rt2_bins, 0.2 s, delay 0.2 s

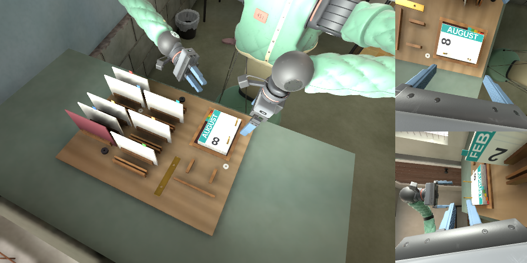R 629 -32 963, 35 92 -18, 24 -27 -93, 26. L 660 173 979, 5 -23 -97, -98 -19 0, 110. Base. Camera 1087 260 1530, -45 -29 -85, -57 82 2

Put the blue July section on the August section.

0 137 112 147 117 108 148 195 128 128 128 128 128 128 0 128 128 128
